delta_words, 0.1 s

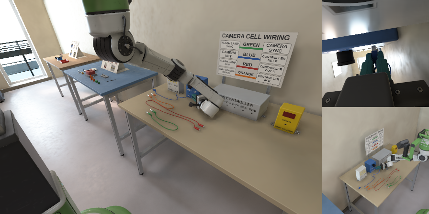R 197 550 1052, -27 6 96, 5 100 -5, 11. Base. Camera 595, -4 51 86, 100 8 0

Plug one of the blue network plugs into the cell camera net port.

R right 4 away 4 tipaway 0 close 11 B500500500
